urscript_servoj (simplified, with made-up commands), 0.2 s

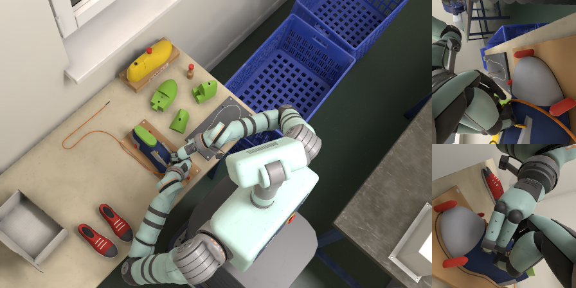R joints 24 40 -47 130 42 -54 0, 373 -24 866, 48 20 -86, 15 94 30, 0, tips 15 32 90, 16 43 92, 6 37 54. L joints 27 30 -51 127 49 -67 -39, 360 -22 857, 70 -21 -69, 37 93 8, 4, tips 15 -28 90, 15 -52 92, 5 -36 60. Torso joints 253. Base. Camera 39 414 2436, 15 -34 -93, -74 -66 12
right: servoj([0.4120, 0.6914, -0.8190, 2.2613, 0.7284, -0.9483, 0.0009])
right: rq_move(255)
right: set_thumb([0.015, 0.032, 0.090])
right: set_index([0.016, 0.043, 0.092])
right: set_middle([0.006, 0.037, 0.054])
left: servoj([0.4679, 0.5244, -0.8917, 2.2079, 0.8477, -1.1672, -0.6785])
left: rq_move(244)
left: set_thumb([0.015, -0.028, 0.090])
left: set_index([0.015, -0.052, 0.092])
left: set_middle([0.005, -0.036, 0.060])
set_torso([0.253])
set_base([0.000, 0.000, 0.0000])

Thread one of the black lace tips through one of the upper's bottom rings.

right: set_thumb([0.017, 0.046, 0.081])
right: set_index([0.019, 0.029, 0.081])
right: set_middle([0.005, 0.037, 0.054])
left: rq_move(242)
left: set_thumb([0.015, -0.027, 0.090])
left: set_middle([0.005, -0.036, 0.062])
